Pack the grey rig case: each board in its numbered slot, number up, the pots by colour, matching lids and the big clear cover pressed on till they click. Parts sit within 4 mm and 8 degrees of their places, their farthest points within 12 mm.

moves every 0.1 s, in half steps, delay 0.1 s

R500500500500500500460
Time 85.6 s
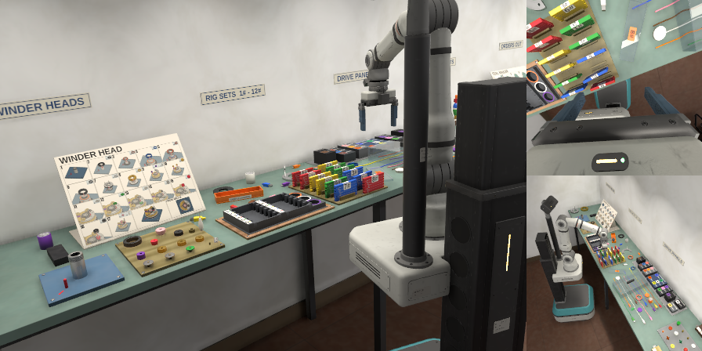C516 R592571625500600501596500529110e604487536

R495502503500504500460
R488506508500512500460
R481512517500522500460
R471518525500530500460
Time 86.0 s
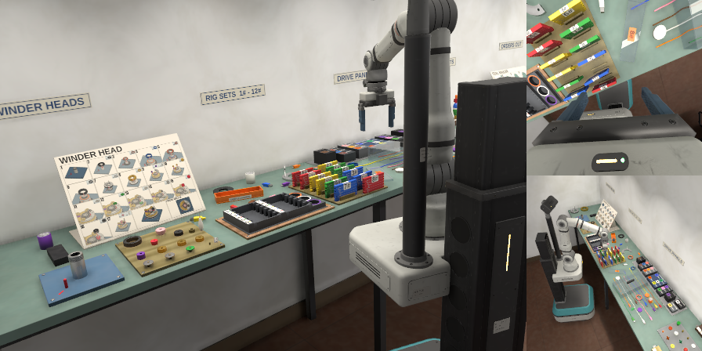C516 R591572627500600501597500524094e604487537

R466520530500536500460
R464520532500538500460
R464520530500538500460
R462520530500538500460
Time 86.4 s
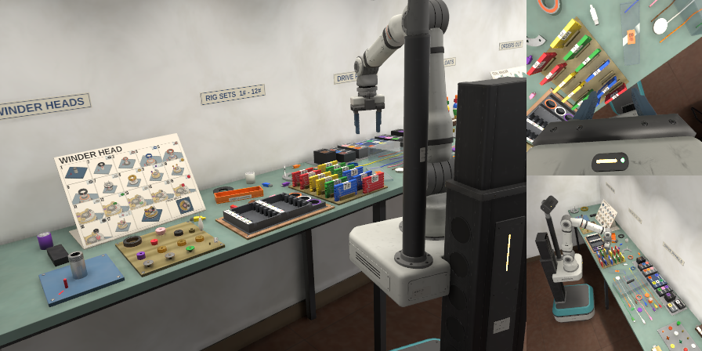C516 R583576633501600501600500497058e602487545

R464522530500540500467
R464522532502538502500
R464520532502538502500
R464520530500538500500
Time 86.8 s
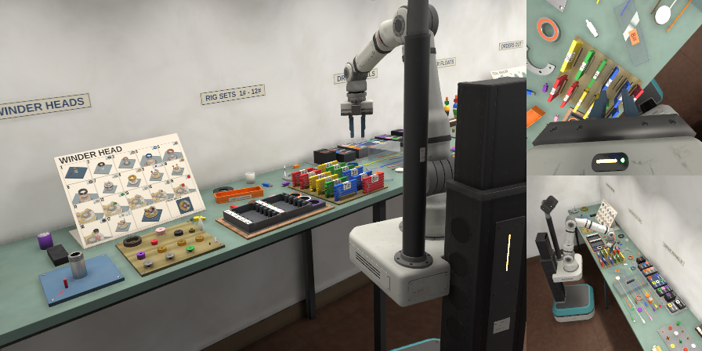C516 R576581640500600501595500469022e599489554

R464522530500538500500
R462522532500538500500
R462524532500538500500
R461528534502538500500
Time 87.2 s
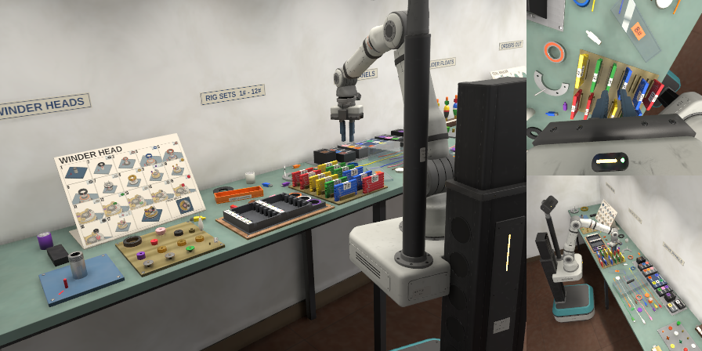C516 R567585646500600500582500443021e595492562

R464530532502538500500
R469530527500538500500
R476538522500532502500
R481550517502524502500
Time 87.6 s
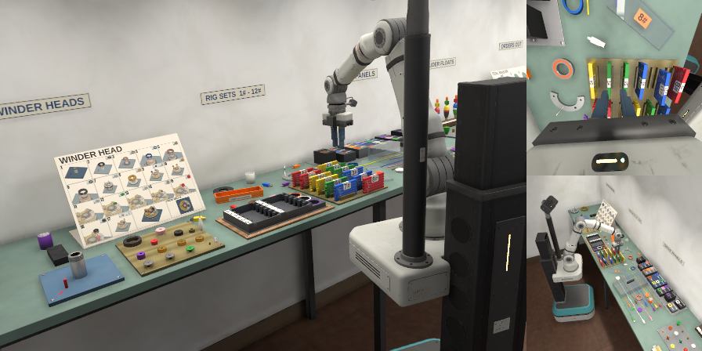C516 R560592653500600500563500423021e590495571

R486548510502514500500
R493540503
R500524500
R502510500
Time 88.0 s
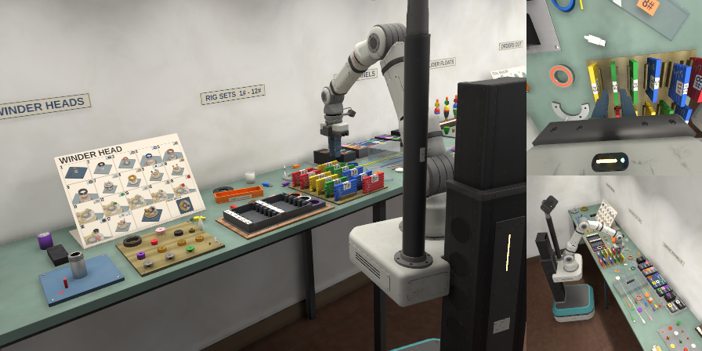C516 R557602654500600501556501417021e588498577

hold
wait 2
R500502500
R500514498
R500528498
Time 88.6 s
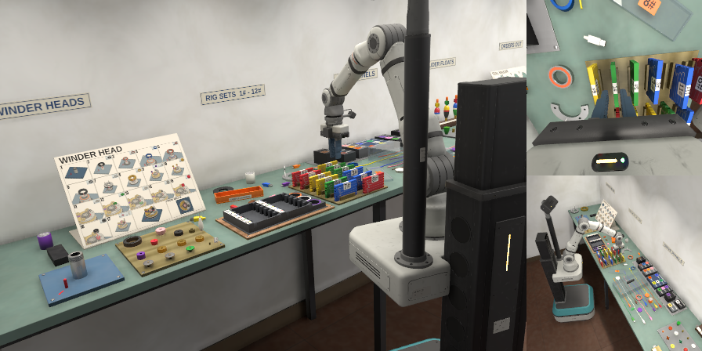C516 R558603654500600501556501417021e587499577

R500542498
R500550498
R500542498
R500526500500498502500
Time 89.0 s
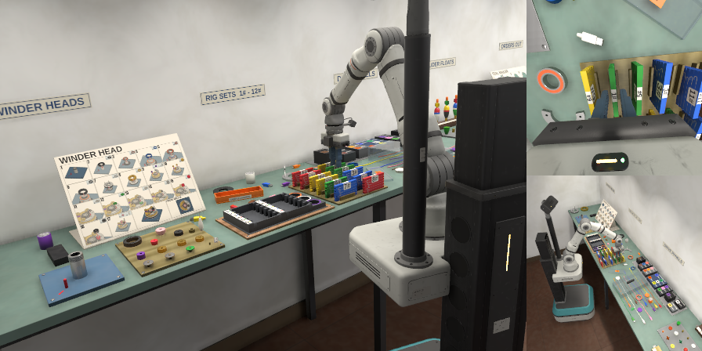C516 R558612654500600501557501418021e586501581

R500512498
R500504500500500500500
R500500500
R500500500500500500479
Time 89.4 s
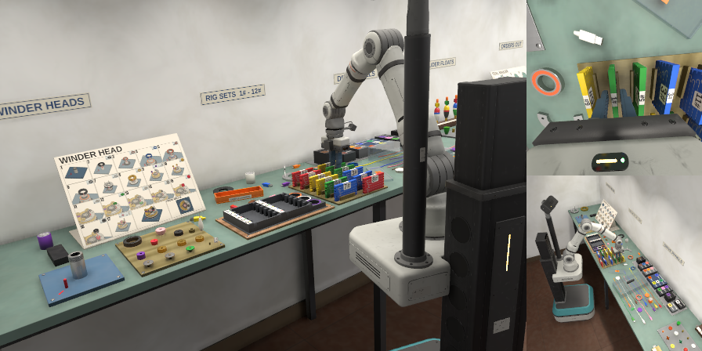C516 R558614654499600501557501418021e586502582

hold
hold
hold
hold
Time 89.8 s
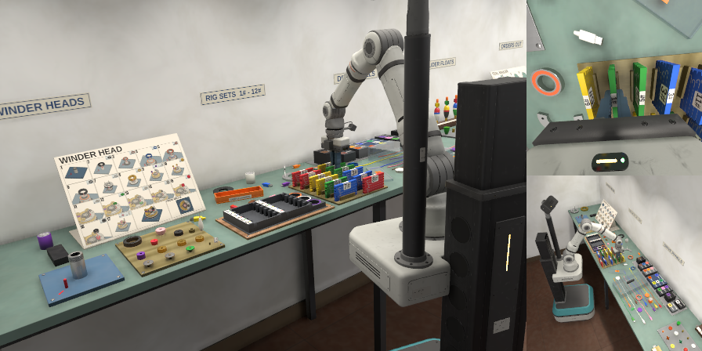C516 R558615654499600501557501418009e586502582

hold
R500478500
R500454498
R497426495
R486412489
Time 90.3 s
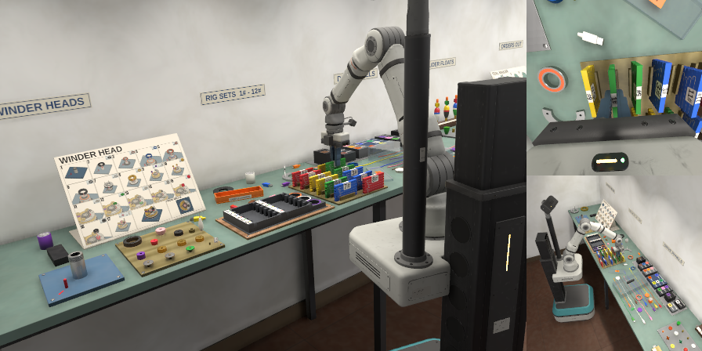C516 R558608654499600501557501418009e586501580

R460432464
R436464441
R422488429
R418498426
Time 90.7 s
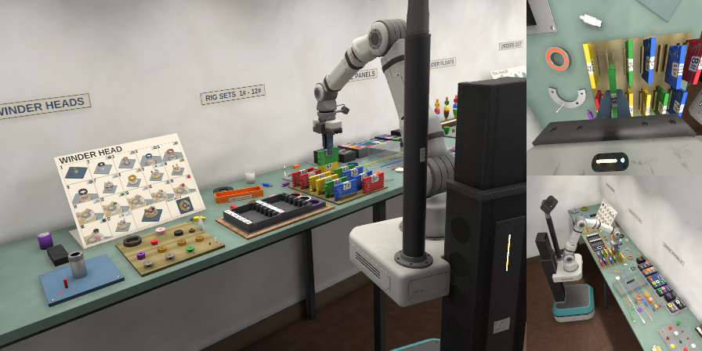C516 R548596645500600501557501418009e586496571

R418500426
R418500426
R418500426
R418500426
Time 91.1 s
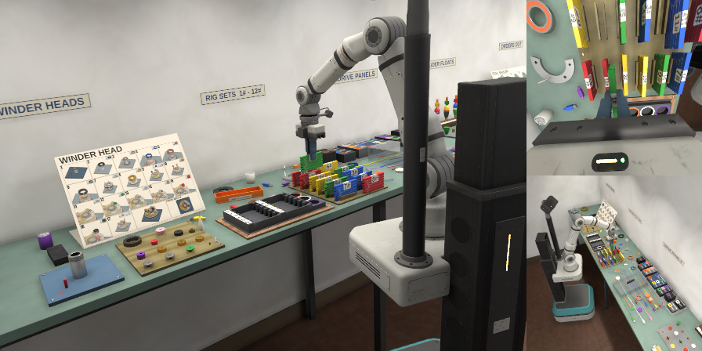C516 R530596629499600501557501418009e582494564

R418500426
R418500426
R418500426
R418500428498500500500
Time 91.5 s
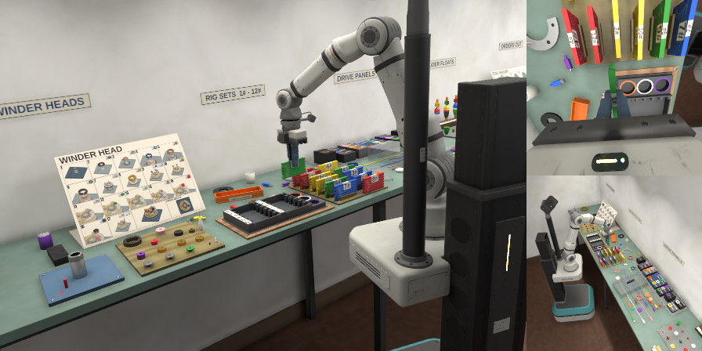C516 R512596613499600501557501418009e576494558

R418498428
R418498428
R418500426
R418500426
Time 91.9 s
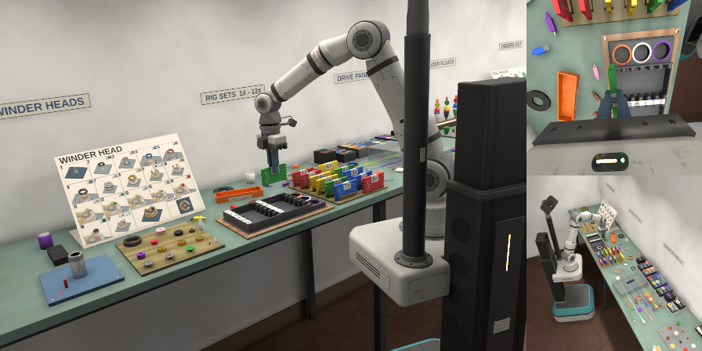C516 R495596597500600500557500418009e569496555

R418500426
R420502428
R428512436
R440524448
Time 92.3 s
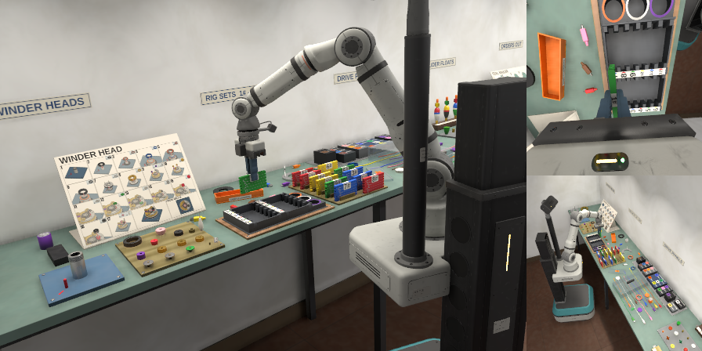C516 R477596581500600500557500418009e559500551

R465530469
R486530487
R498518498
hold
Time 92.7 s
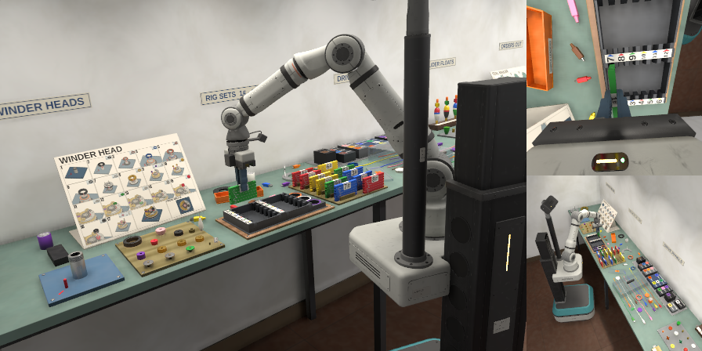C516 R471602575499600500557500418009e552503550

hold
hold
hold
R498508502
R498516502
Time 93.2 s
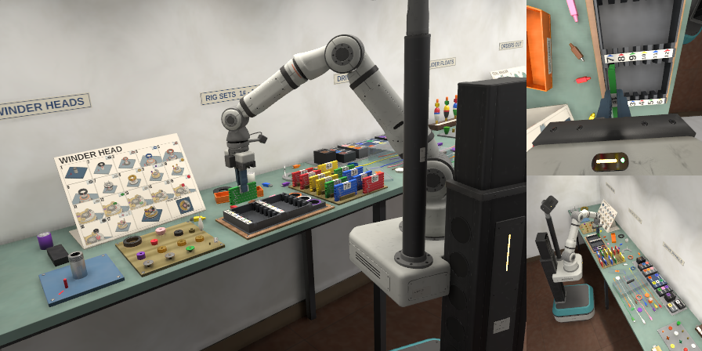C516 R471603575499600500557500418009e552504550

R497524504
R498528502
R500532502
R500532500
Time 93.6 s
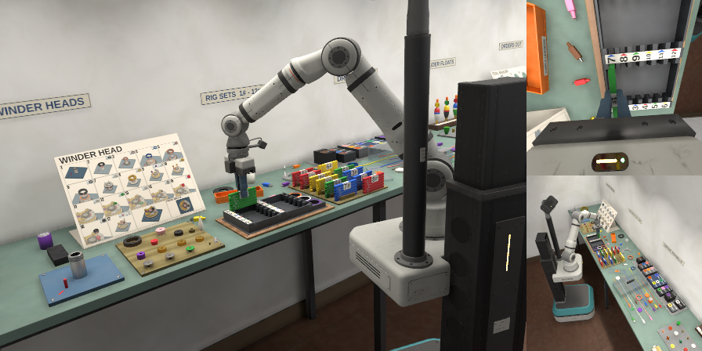C516 R470608576499600500557500418009e549505550

R502526500
R500520500500500502510
R500512500500500500505
hold
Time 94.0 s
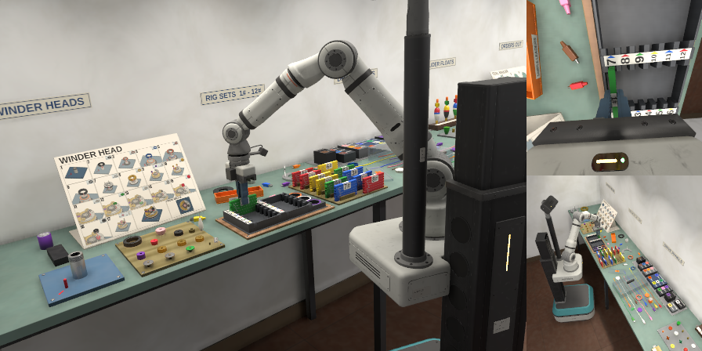C516 R470614576499600500557500418015e547507551

hold
hold
hold
R500478500
R506456503
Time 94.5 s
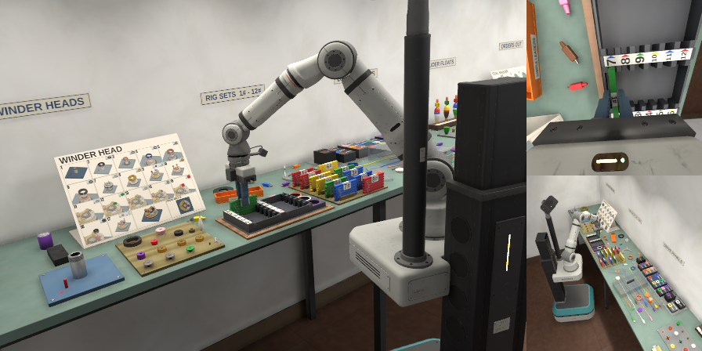C516 R470614576499600500557500418014e547507551

R531448522
R559456543
R583476560
R592494566500500500507
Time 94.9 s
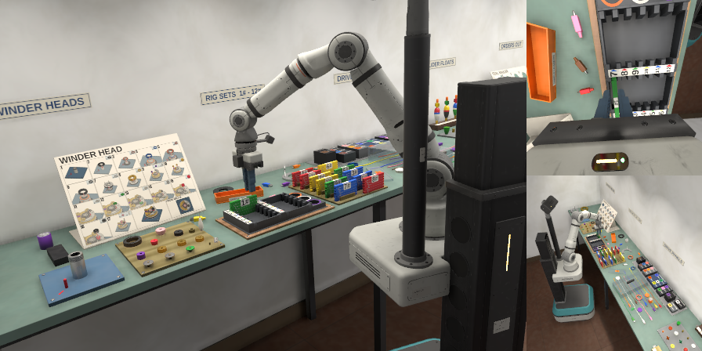C516 R479604582499600500557500418014e554502552

R593502568
R593502568
R591502568
R591504568
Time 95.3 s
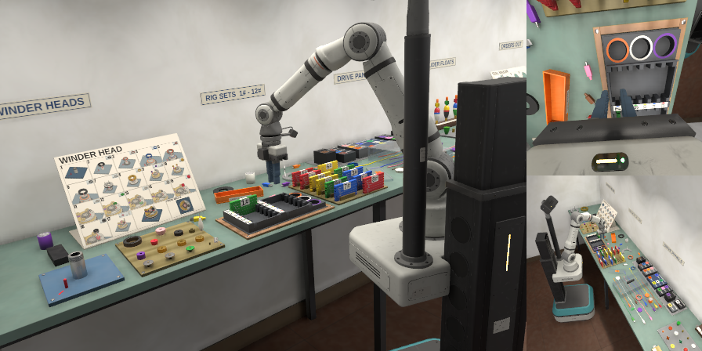C516 R499604597499600500557501418021e566497555

R593504568
R593502568
R591502568502498498500
R589504567
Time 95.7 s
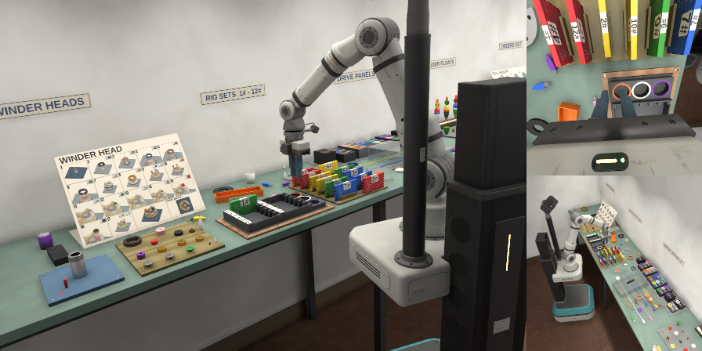C516 R518605612499600500557501418021e575495559

R586504565
R577502557
R557502543
R536500527
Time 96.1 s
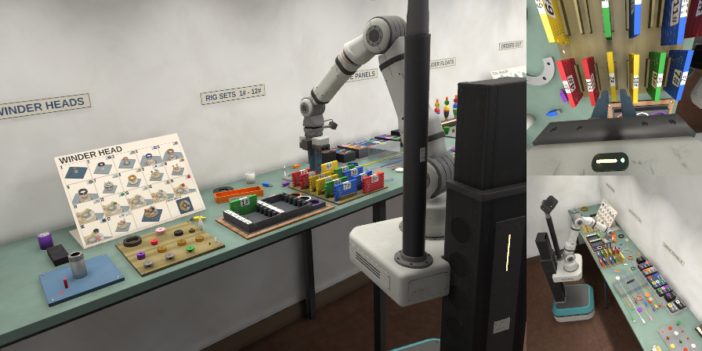C516 R536605625499600500558501418021e582494562

R516500513
hold
hold
hold
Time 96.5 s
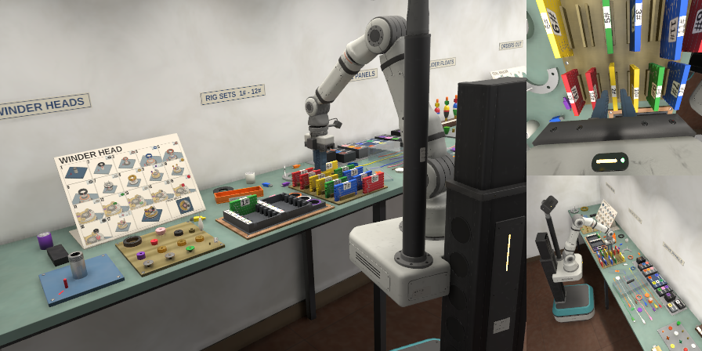C516 R539606627500600501558501418021e583494564

R498520500
R498538500
R498542500
R500534500
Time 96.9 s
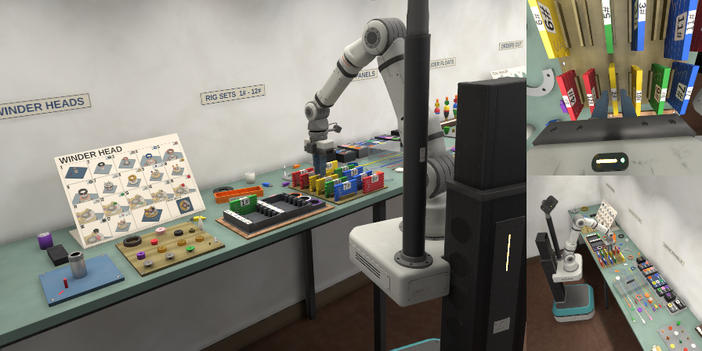C516 R539611627500600501558501418021e582495566

R500520498
R500506500
hold
R500498500500500500479
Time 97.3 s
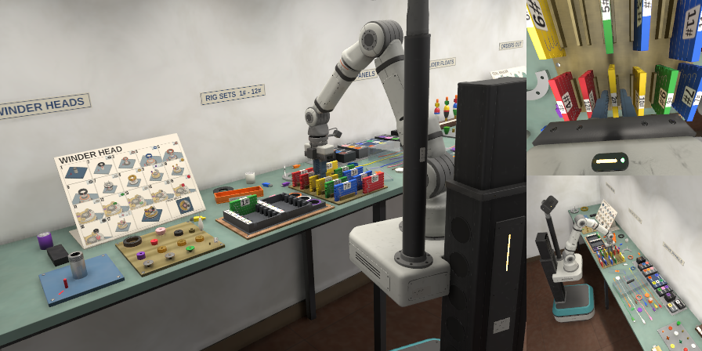C516 R539614627500600501558501418021e580496568

hold
hold
hold
hold
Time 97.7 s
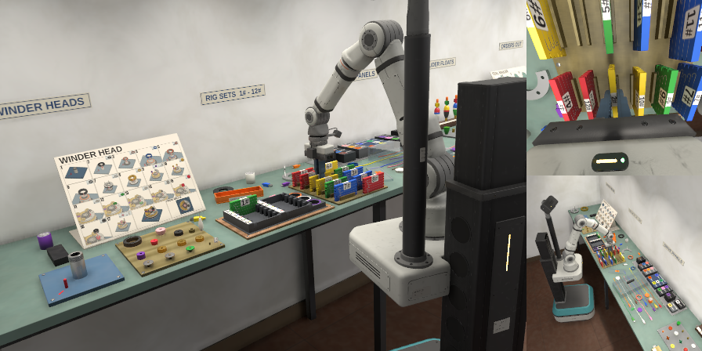C516 R539614627500600501558501418009e580496568

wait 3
R500482500
R500458500
R498428498
R490414490
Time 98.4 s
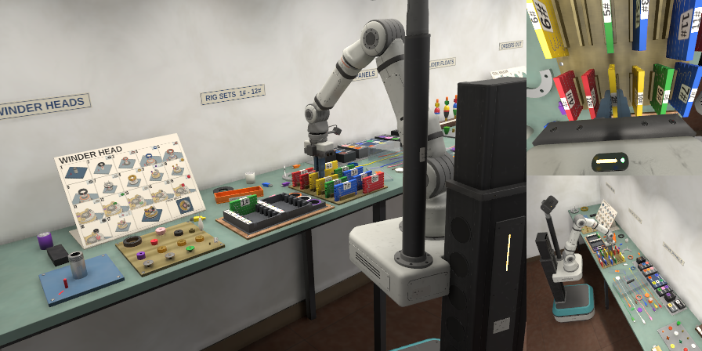C516 R539610627500600501558501418009e582495566

R465432469
R440462448
R424486435
R421496431
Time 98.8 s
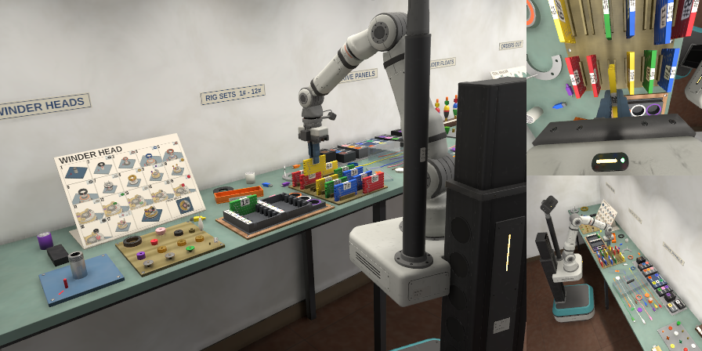C516 R532596621500600501558501418009e584492558

R419500430
R419500432
R419500432
R419500430
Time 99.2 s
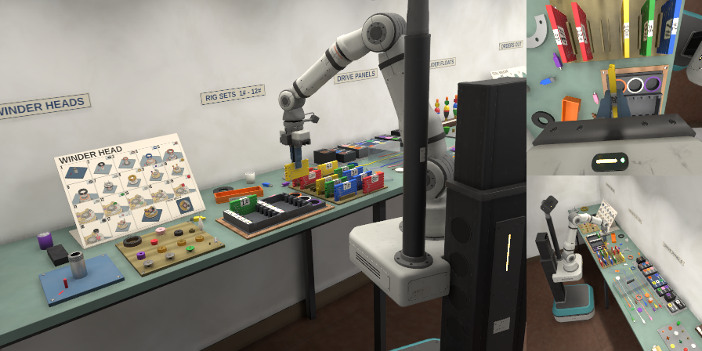C516 R515596606500600501558501418009e578493554

R419500430
R419500432
R419500432500502502500
R419500430
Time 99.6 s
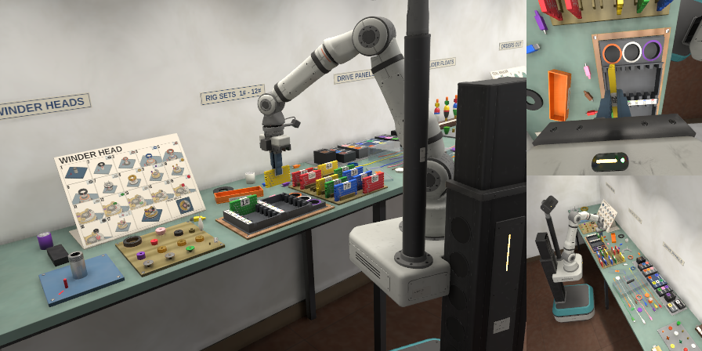C516 R497596591500600501558501418009e570494551

R419500430
R423504433
R435522445
R453538459
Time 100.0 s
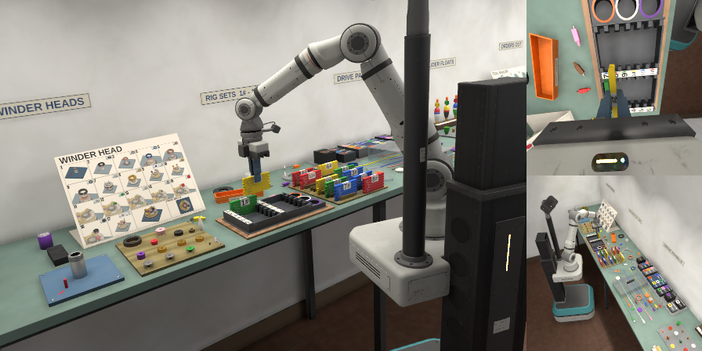C516 R480596576499600501557501418009e560498548

R475540479
R491530494
R500516500
hold
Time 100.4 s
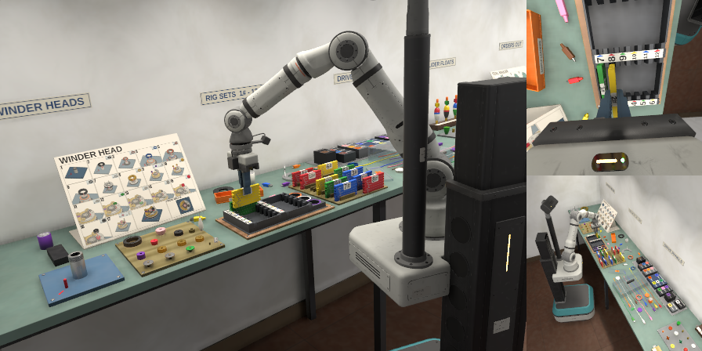C516 R473604570499600501557501418009e554502547

R502500500
hold
hold
R500510500
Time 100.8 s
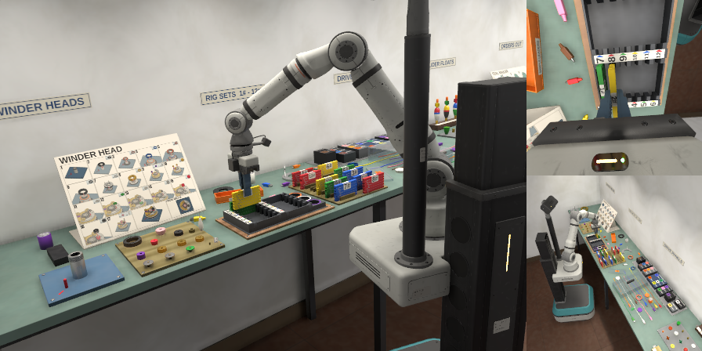C516 R473604571499600501557501418009e553502547

R500522500
R500530500
R500532500
R500530500
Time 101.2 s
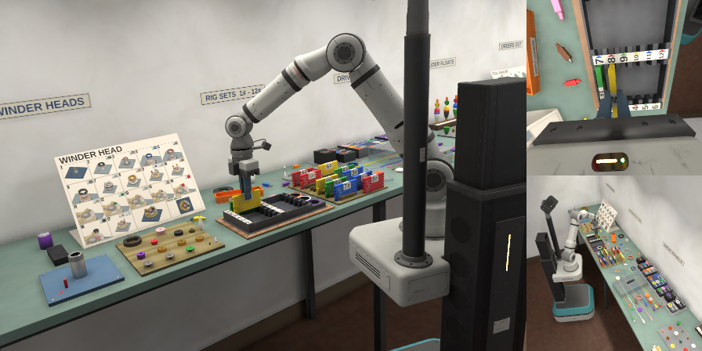C516 R473608571499600501557501418009e552503548

R500524500500500500510
R500514500500500500505
hold
hold
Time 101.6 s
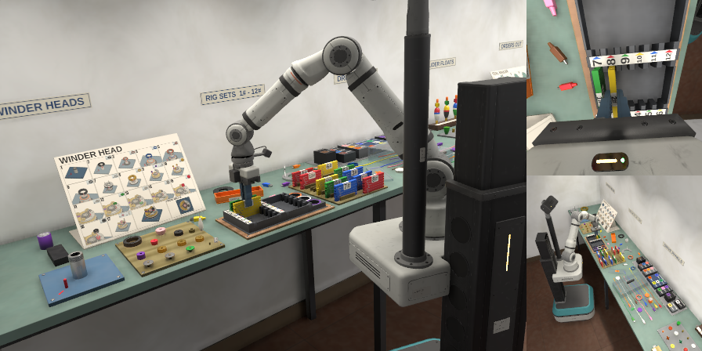C516 R473614571499600500557501418009e550505549

hold
hold
hold
hold
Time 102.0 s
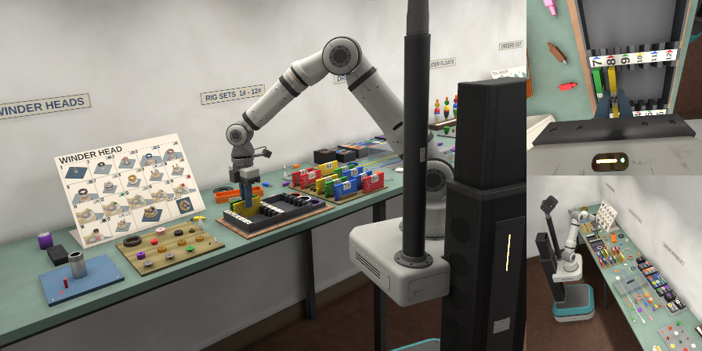C516 R473614571499600500557501418014e550505549

hold
hold
R500480500
R506460503
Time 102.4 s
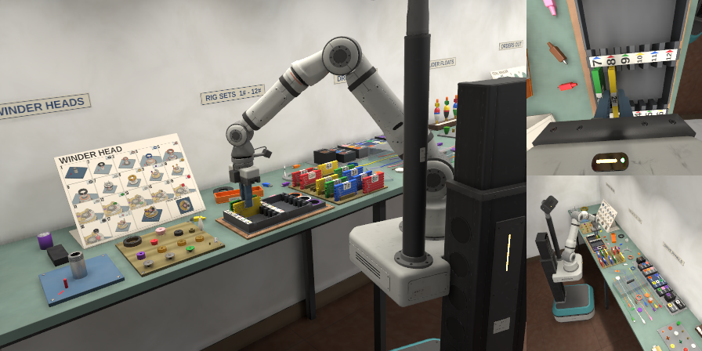C516 R473614571499600500557501418014e550505549

R531448518
R556452537
R578472551
R587492557500500500507
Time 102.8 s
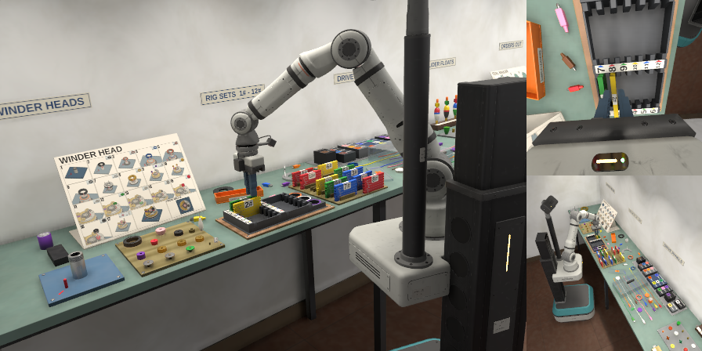C516 R479604575499600501557501418014e557500548

R593502560
R593502560
R593502560
R591502559
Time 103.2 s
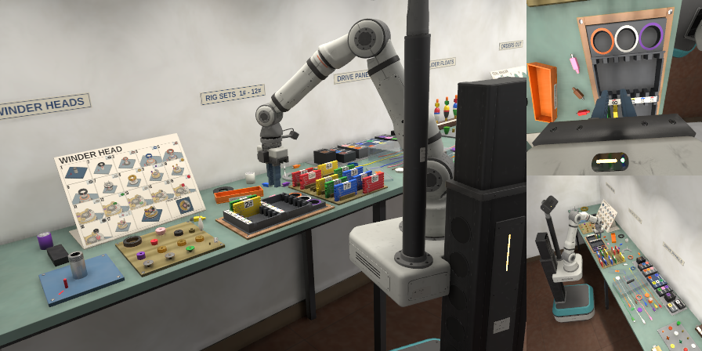C516 R499604587499600500557501418021e570495551

R593502560
R593502560
R591502559
R591502559
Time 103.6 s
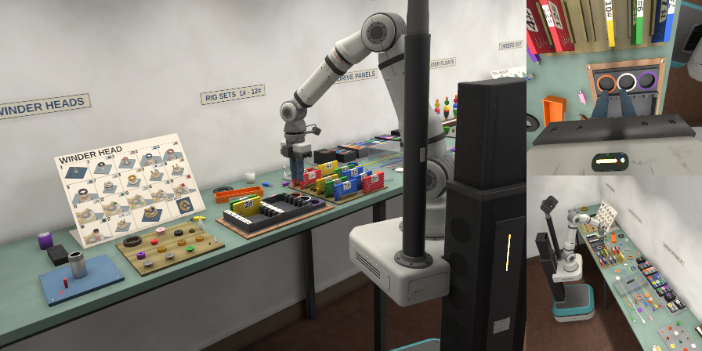C516 R519604600499600500557501418021e579492553

R590502561
R590502561
R591502559
R591502559
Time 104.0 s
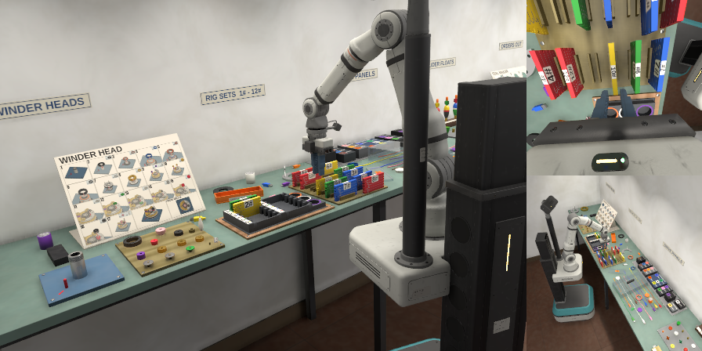C516 R538605614499600500557501418021e587491555

R592502562
R590502561
R583502558
R574502552
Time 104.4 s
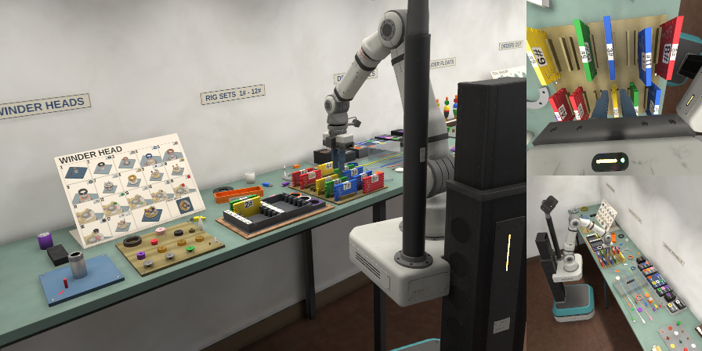C516 R558605626499600501557501418021e592491559

R554502538
R534500525
R514500511
R504500503
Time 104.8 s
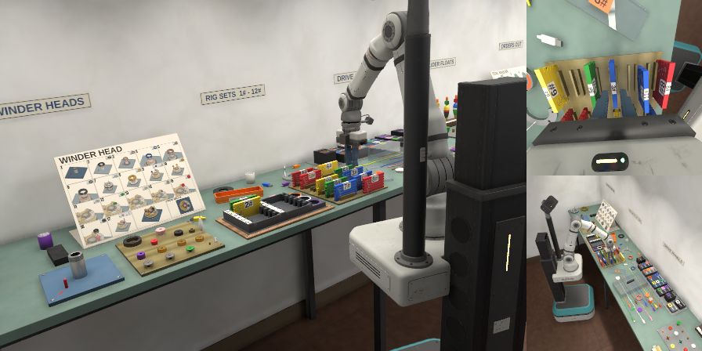C516 R570606635499600501557501418021e595492563

hold
hold
R500520500
R500538500
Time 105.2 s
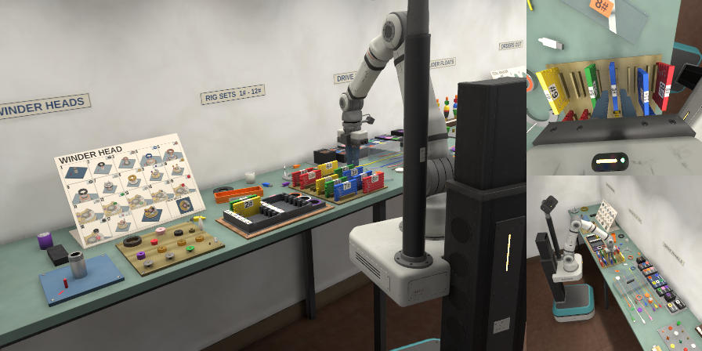C516 R571606635500600501557501418021e595492563

R500542500
R500532502
R500520500
hold
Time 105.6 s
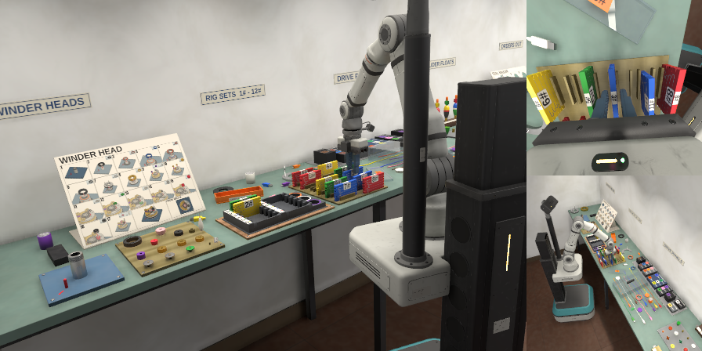C516 R571613635500600501557501418021e593494568

hold
R500498500500500500479
hold
hold
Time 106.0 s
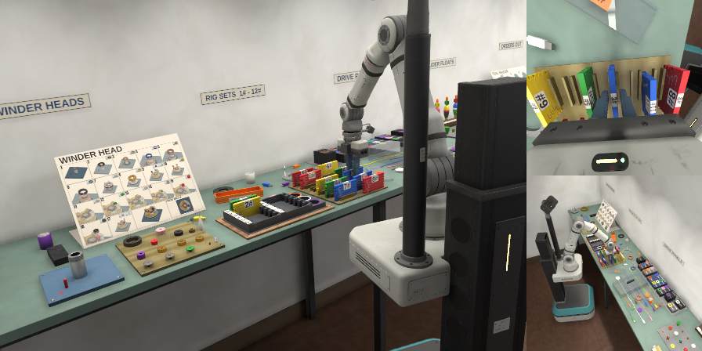C516 R571614635500600501557501418021e593494568

hold
hold
hold
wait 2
R500480500
